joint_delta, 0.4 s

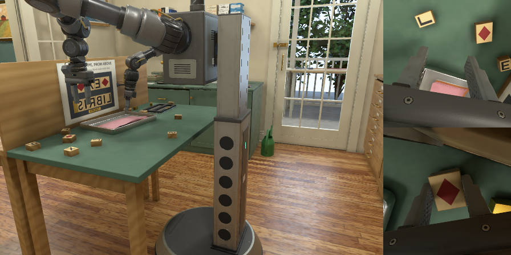R joints 89 27 -116 80 -53 -2 114, 622 -229 26, 18 10 -98, 50 -86 0, 39. L joints 120 46 -125 126 -68 8 76, 431 320 183, 0 0 -100, 100 1 0, 51. Torso joints 742. Base. Camera -405 1155 384, 38 -88 -28, -92 -39 -1

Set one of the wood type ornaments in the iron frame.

R518513509531481498514497 L500500500501500500500500 B500500500
